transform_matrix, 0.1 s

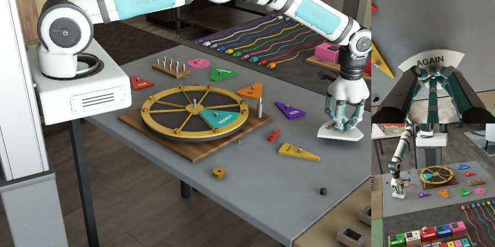R 750 -184 53, 0 0 -100, 68 -74 0, 7, tips 0 -11 146, 11 -3 146, 6 9 147, -7 9 147, -11 -4 146. Base. Camera -122 -1047 725, 36 79 -50, 91 -42 -2
matrix: 0.738 0.675 0.004 0.750 0.675 -0.738 -0.002 -0.184 0.001 0.004 -1.000 0.053; gripper: 0.007; thumb: 0.000 -0.011 0.146; index: 0.011 -0.003 0.146; middle: 0.006 0.009 0.147; ring: -0.007 0.009 0.147; little: -0.011 -0.004 0.146
base: 0.000 0.000 0.000

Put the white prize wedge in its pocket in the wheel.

matrix: 0.657 0.754 -0.009 0.718 0.754 -0.657 -0.001 -0.162 -0.007 -0.006 -1.000 0.072; gripper: 0.000; thumb: 0.000 0.002 0.138; index: -0.005 0.001 0.135; middle: -0.005 -0.007 0.134; ring: 0.005 -0.007 0.134; little: 0.006 0.002 0.134
